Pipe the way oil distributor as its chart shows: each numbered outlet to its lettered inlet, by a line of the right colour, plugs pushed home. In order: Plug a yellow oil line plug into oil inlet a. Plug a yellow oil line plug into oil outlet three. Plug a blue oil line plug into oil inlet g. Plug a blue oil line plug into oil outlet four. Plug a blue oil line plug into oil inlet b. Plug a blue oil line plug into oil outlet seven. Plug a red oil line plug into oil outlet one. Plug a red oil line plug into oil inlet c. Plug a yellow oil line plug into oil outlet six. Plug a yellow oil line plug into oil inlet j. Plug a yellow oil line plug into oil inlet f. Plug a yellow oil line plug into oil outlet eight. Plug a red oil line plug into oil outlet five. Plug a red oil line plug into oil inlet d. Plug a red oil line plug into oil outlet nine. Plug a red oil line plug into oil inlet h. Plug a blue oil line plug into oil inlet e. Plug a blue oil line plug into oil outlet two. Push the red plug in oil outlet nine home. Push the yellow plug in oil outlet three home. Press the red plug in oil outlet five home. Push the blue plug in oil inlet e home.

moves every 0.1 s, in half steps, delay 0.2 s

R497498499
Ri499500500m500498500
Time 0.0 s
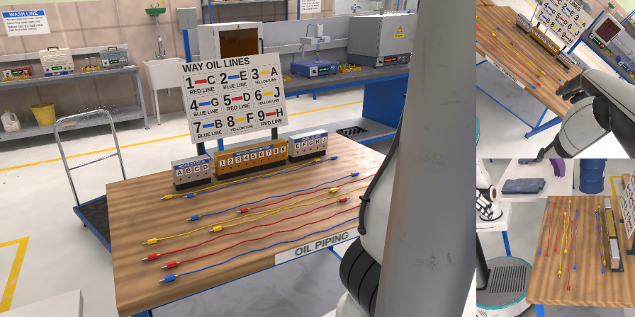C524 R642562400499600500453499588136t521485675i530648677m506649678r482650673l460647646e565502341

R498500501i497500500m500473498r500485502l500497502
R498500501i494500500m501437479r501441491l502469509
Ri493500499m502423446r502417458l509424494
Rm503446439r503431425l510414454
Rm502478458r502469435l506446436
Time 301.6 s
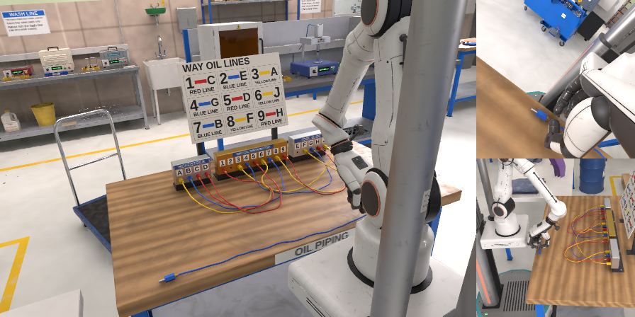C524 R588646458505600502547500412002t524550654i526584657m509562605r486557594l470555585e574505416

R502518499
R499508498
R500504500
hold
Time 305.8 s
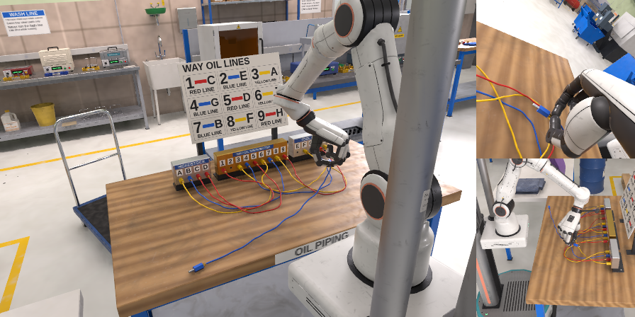C524 R572630510504600497600496492000t525557655i527574657m510564589r486561580l469559573e564510428

R478508566502462499500
R476512567502462499500
R474516568500464500500
R474520568500466500500
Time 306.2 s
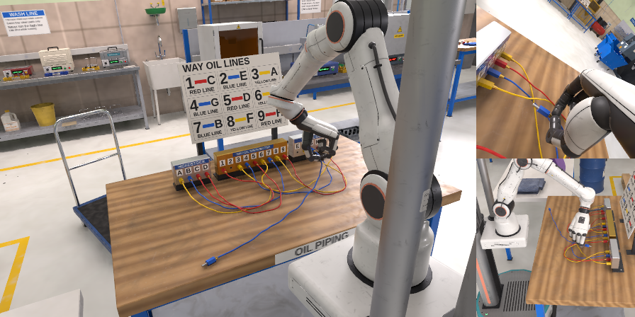C524 R567631525506600497598495521000t525557655i527574657m510564589r486561580l469559573e561514434

R479522561503478501500
R482520549
R489512531
R496504512
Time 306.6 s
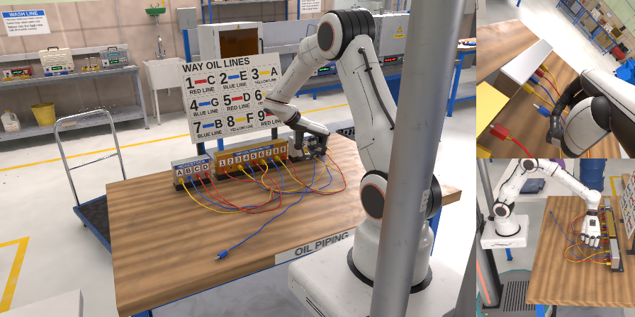C524 R562636540507600497591495540000t525557655i527574657m510564589r486561580l469559573e558520442

hold
R502498499
hold
hold
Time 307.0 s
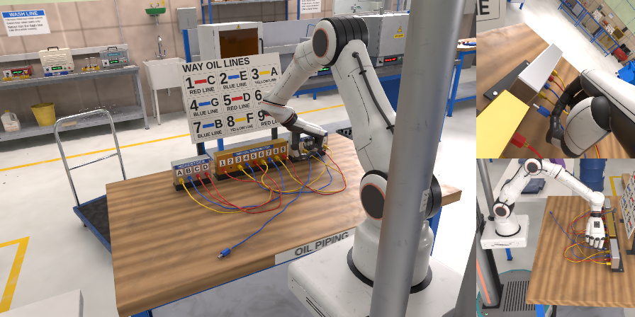C524 R561637543507600498592495540000t525557655i527574657m510564589r486561580l469559573e558521444

hold
hold
R501498497
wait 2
R498496501
R498494504
R496496509
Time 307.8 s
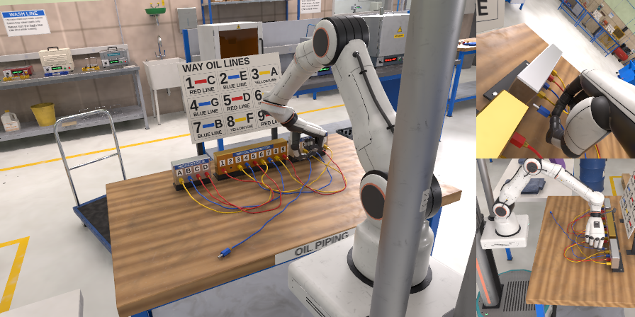C524 R560637543506600498592495540000t525557655i527574657m510564589r486561580l469559573e558520443

R494498513
R496498512
R497498507
R499498503
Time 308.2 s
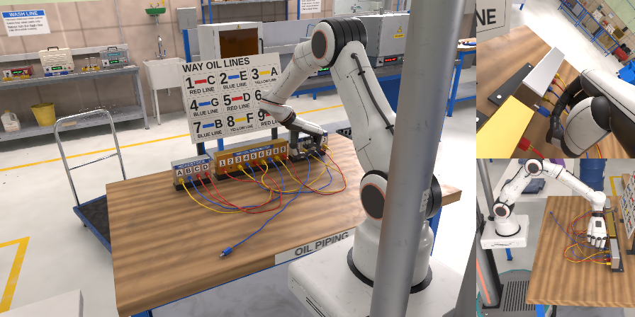C524 R559637546507600498592495540000t525557655i527574657m510564589r486561580l469559573e557522445

hold
hold
R499500503
R499500506
R496500509
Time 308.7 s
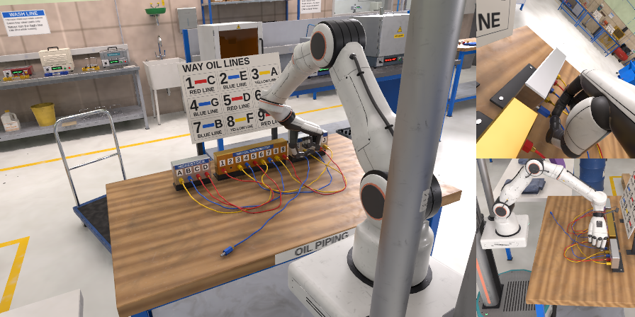C524 R559637546506600498592495540000t525557655i527574657m510564589r486561580l469559573e557523446

R496498512
R494498513
R495498515
R494496513t501509495
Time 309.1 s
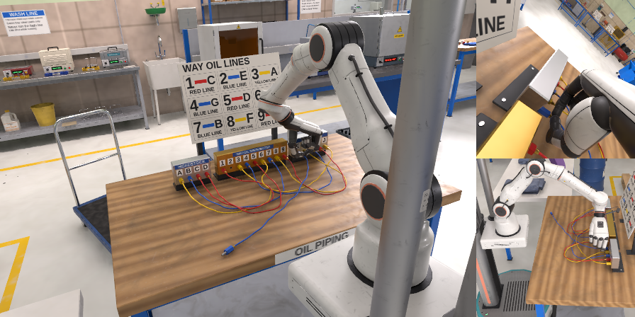C524 R558637548507600498592495540000t525557655i527574657m510564589r486561580l469559573e556524447

R495496510t502510495
hold
R495496508
hold
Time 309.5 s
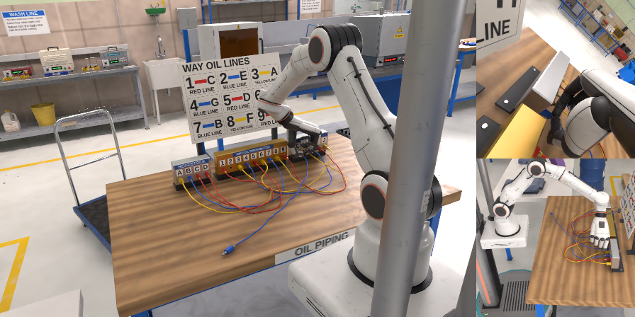C524 R558637549506600498592495539000t522556655i527575657m510564589r486561580l469559573e556525448

hold
hold
hold
Rt503506496i500496496m499499504r500499502l501499502
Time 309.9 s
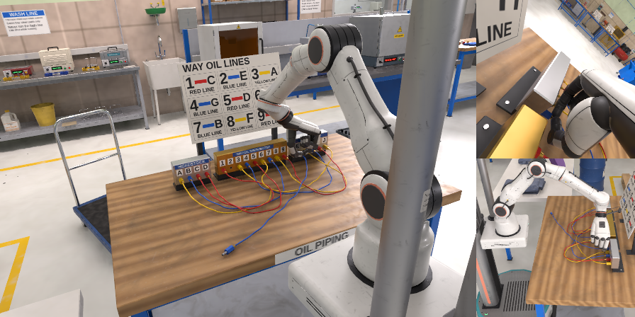C524 R558637550506600498592495540000t522556655i527575657m510564589r486561580l469559573e556525448

Rt502498498i499504498m499497510r500498506l501498504
Rt502493500i499509500m499498513r500498508l501497510
Ri499509500m500500507r500498506l500498506
Rt500495501i499506501m500500503r500500503
Rm500500503r500500503l500500503
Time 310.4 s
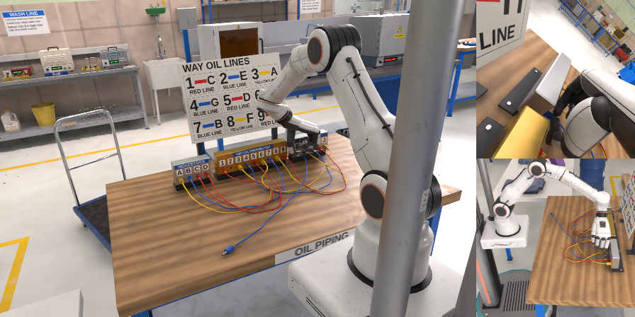C524 R557637551506600498592495540000t524551655i526582656m509561601r486559588l469556581e556525449

Ri499500500m500500503
Ri500499500m500501503r499500503
R502498496m500501502r500500503l501500502
R504496491m500501502r500499502
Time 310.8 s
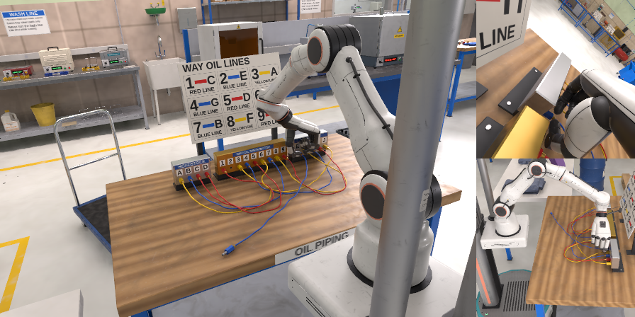C524 R557637550506600498592495540003t524549655i525585657m509561604r486559591l469556584e556525448

R504490481
R501482468500498500500r500499501
R485468450500488500500
R467460433501478502500
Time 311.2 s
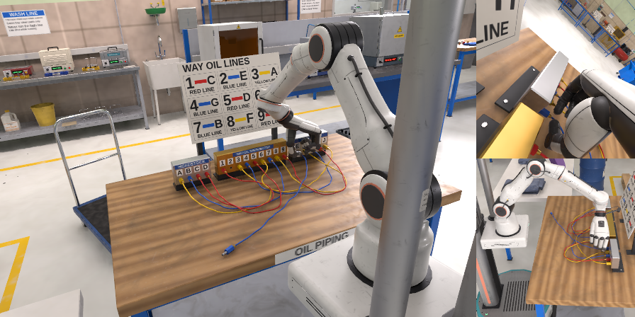C524 R558635547506600498591495540003t524549655i525584657m509562605r486558593l470556585e557522445

R452468419503468501500
R442484416500464500500
R437494415500462500500
R437498415501462502500
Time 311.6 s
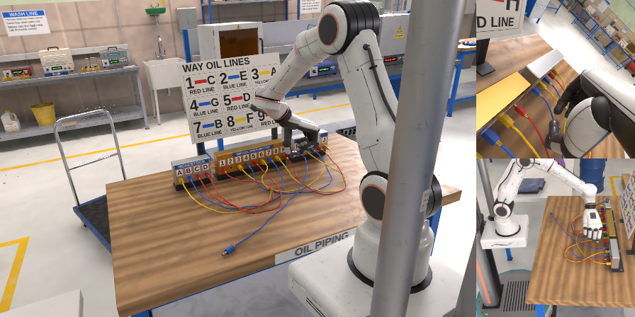C524 R548629531506600501580494560003t524549655i525584657m509562605r486557594l470556585e559511428

R438500416499464503500
R436502417499462503500
R436502417499462503500
R438500416498462504500
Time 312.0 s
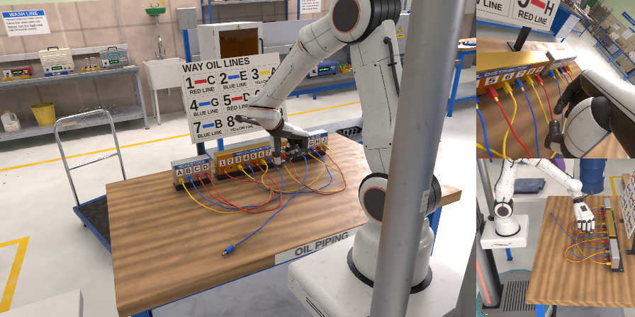C524 R533629513506600505559493580003t524549655i525584657m509562605r486557594l470556585e562505413

R436500417498462504500
R437502419498462504500
R436502417498462504500
R437500419498462504500
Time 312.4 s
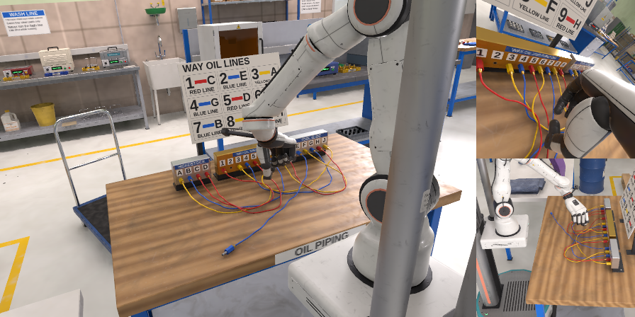C524 R519630494503600507534493594003t524549655i525584657m509562605r486557594l470556585e567502401

R435500420498462504500
R435502420498462504500
R437502419498462504500
R434502418498460504500
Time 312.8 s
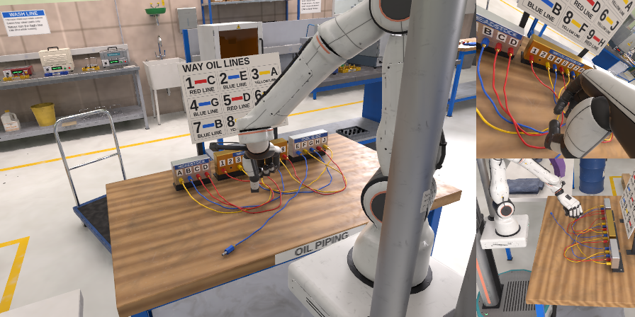C524 R504630477500600508506492600003t524549655i525584657m509562605r486557594l470556585e572501395

R437502422496462505500
R437502422495462503500
R435500420497462502500
R434500421498462504500
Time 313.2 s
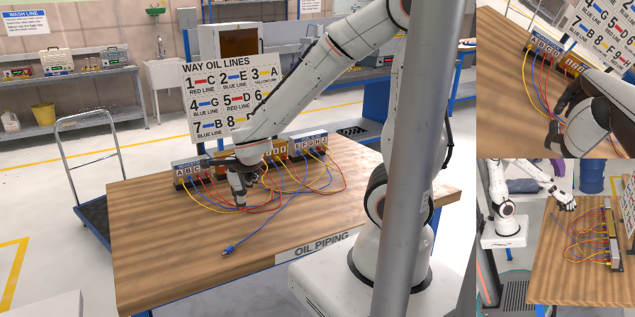C524 R490631458497600507477492597003t524549655i525584657m509562605r486557594l470556585e576501392

R434502421496462505500
R434502418495462503500
R434502418495460503500
R437504422495462503500
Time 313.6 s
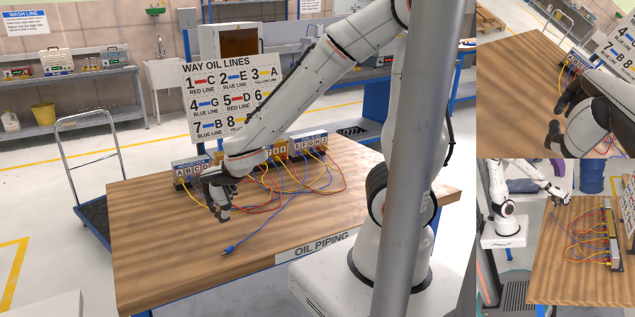C524 R475631440494600506450492586003t524549655i525584657m509562605r486557594l470556585e575501392

R442506428497466502500
R449508435498472504500
R468508454498482504500
R483506473
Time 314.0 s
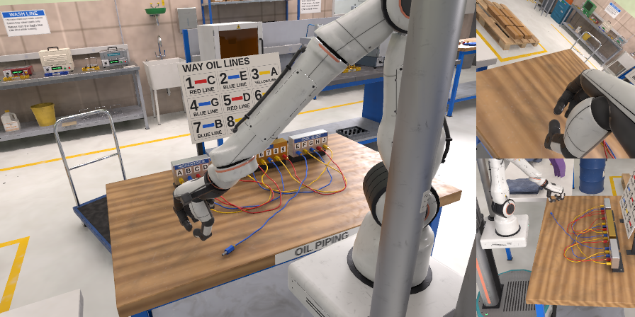C524 R464633425493600503431493572003t524549655i525584657m509562605r486557594l470556585e571501392

R492502491497498502500
R497498499
hold
hold
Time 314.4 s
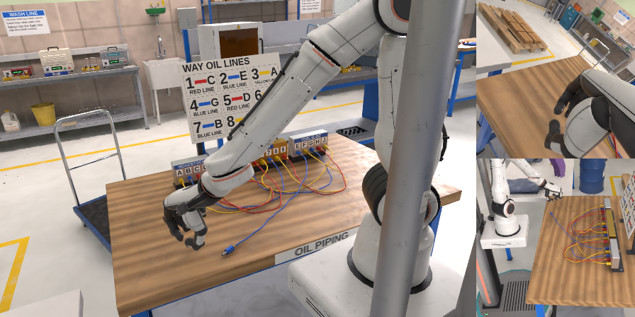C524 R460634420491600502427493568003t524549655i525584657m509562605r486557594l470556585e567502392

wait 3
R502500503
hold
R501498502
hold
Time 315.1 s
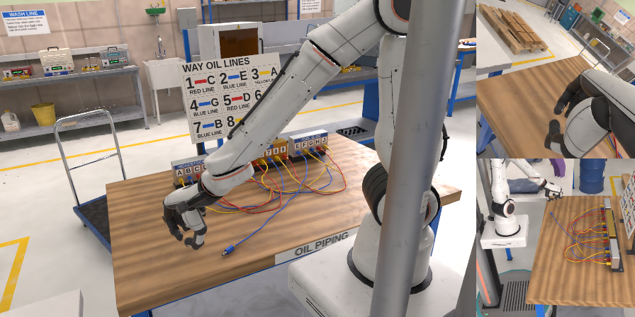C524 R460634420491600501427493568003t524549655i525584657m509562605r486557594l470556585e567502393

hold
B500496500
B498484500
B496468500
B495455500
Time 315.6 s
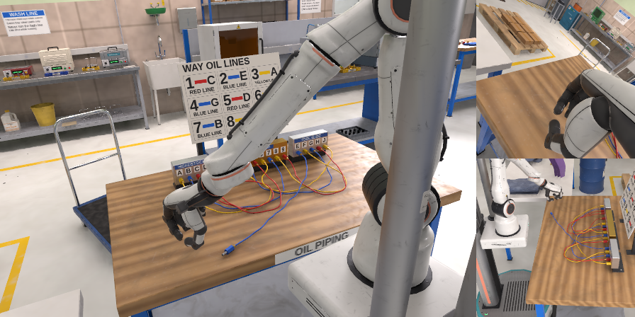C524 R460634420491600501427493568003t524549655i525584657m509562605r486557594l470556585e568502393

B495448499
B495447499
B495451500
B495460500
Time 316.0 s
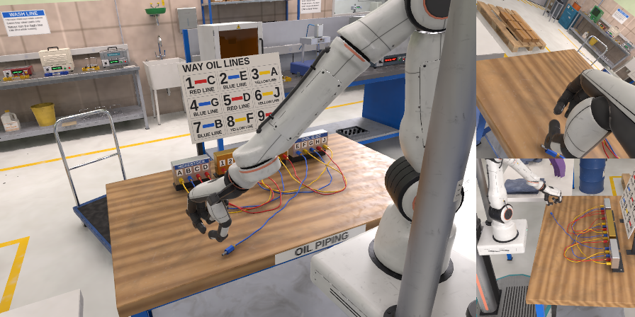C524 R480634429491600501428493569003t524549655i525584657m509562605r486557594l470556585e590502402

B497472500
B499488500
hold
hold
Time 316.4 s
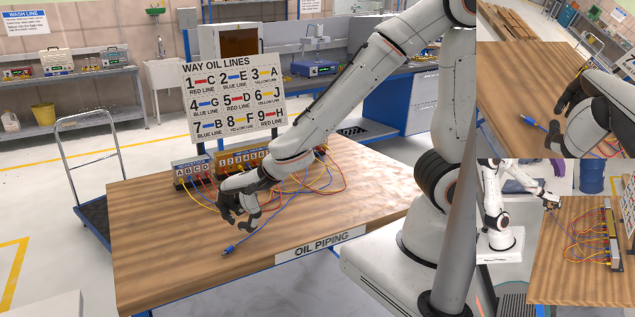C524 R495634435491600501428492569003t524549655i525584657m509562605r486557594l470556585e602502407

hold
hold
R500512496
R496528490
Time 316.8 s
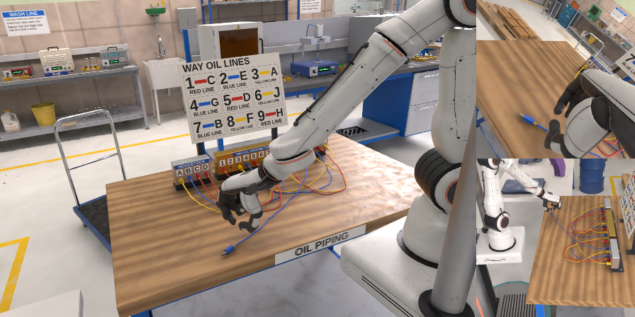C524 R494634434491600501428493569003t524549655i525584657m509562605r486557594l470556585e601502407

R492548484
R491560482
R493554485498502501500
R497536492
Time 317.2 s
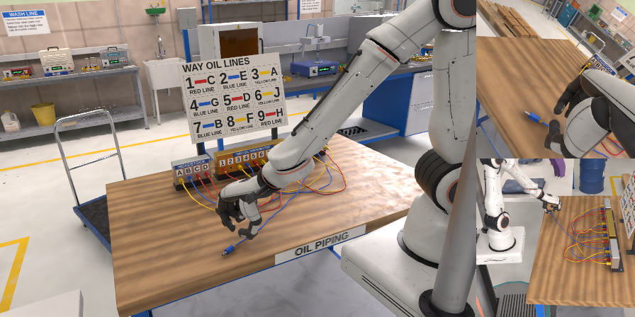C524 R492642432491600501428493569003t524549655i525584657m509562605r486557594l470556585e591504407

R502516499
R503506501
hold
hold
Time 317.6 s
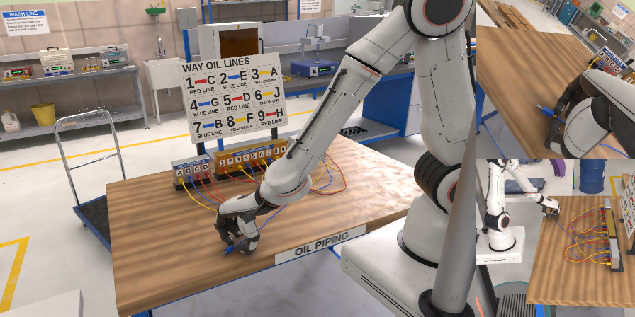C524 R491649430491600501428493569003t524549655i525584657m509562605r486557594l470556585e586505407

R503498501t500502500i500497500
R503494501t500504500i500495500
R501494502t500505500
Ri501495500
Rt501503500i501495500
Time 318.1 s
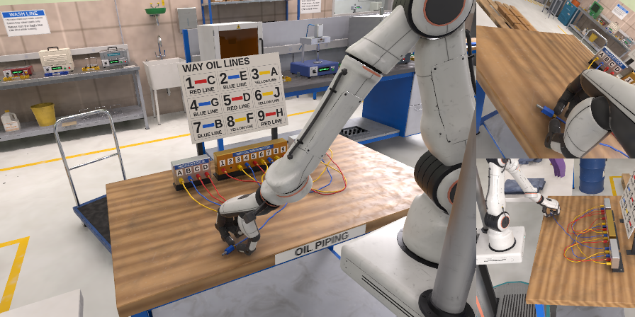C524 R491649430491600501428493569000t524552655i526581657m509562605r486557594l470556585e586505407

Rt500503500i500494500
Rt500504500i500499500
R503498501t500501499i500497498m500500499r500500499l500500499
R503494501t501504498i501494497m500500497r500500497l500500497
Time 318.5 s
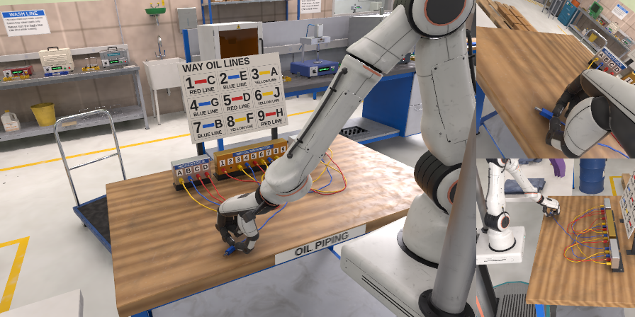C524 R491648430491600501428493569000t524555655i526577658m509562605r486557594l470556585e586505407

R503490501m500499495r500500496l501500496
R500480500t501504498m500500495r500500496
R500470500t501505497i501495497m500500495r500500496l501501496
R500462500t501506497i501494497m500500496r500501496
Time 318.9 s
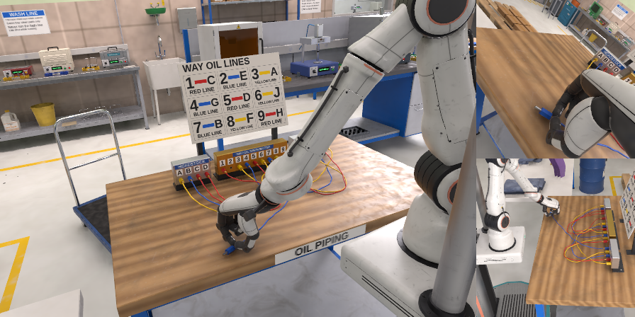C524 R491647430491600501428493569000t524556655i526575657m509561601r486557590l470556582e588504407

R503462501t501507497m500500496l500501497
R503476501t501507496i501493496m500501496r499501497l500501497
Rt501508496r499501497l500501497
Rt501509496i502492496m500501497r500501497l500501497
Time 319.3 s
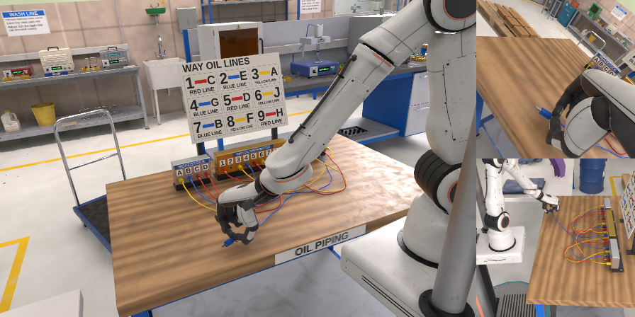C524 R491639430491600501428493569000t524556655i526575657m509562596r486558586l470557578e595503406

hold
Rt501510495i502491495m500501497r500502498l500501498
R502496503500502500500
R502496511500506500500m500501498r499502498l500501498
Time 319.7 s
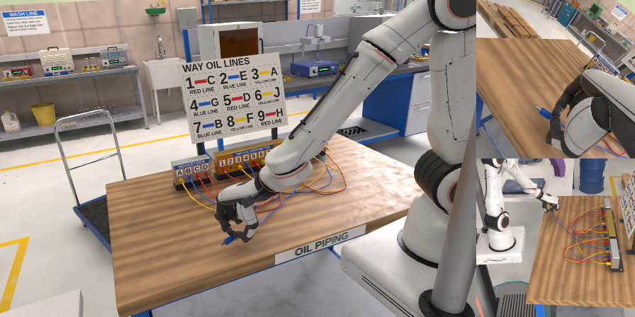C524 R491640430491600501428493569000t524556655i527575657m510563592r486559583l469558575e595503406

R504492521500512500500
R506490529502518499500
R506486536502526499500
R506486543501534497500
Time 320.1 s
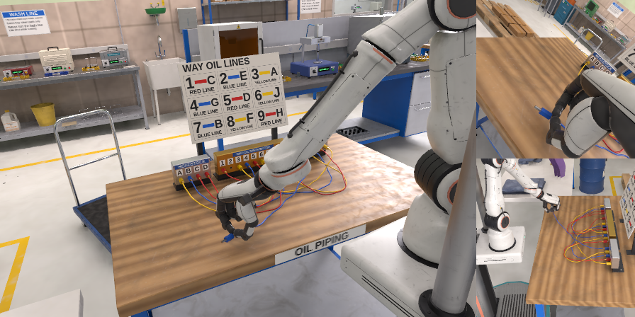C524 R492638433491600501433493574000t524556655i527575657m510564590r485561580l469559573e595503407

R508486550501536497500
R508486550501536497500
R508484550501538497500
R508484550501538497500
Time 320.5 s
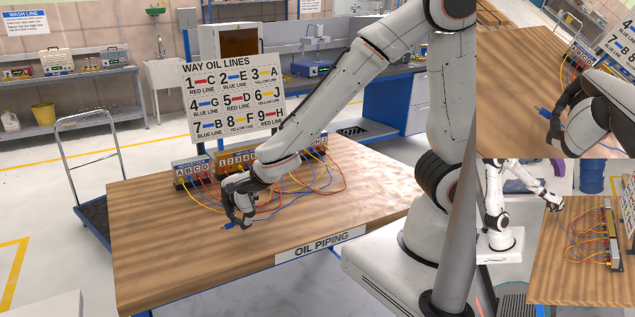C524 R493636443493600503454494588000t524556655i527575657m510564590r485561580l469559573e592503407

R509486551501538497500
R507488552501538497500
R507488552501538497500
R507488552501538497500
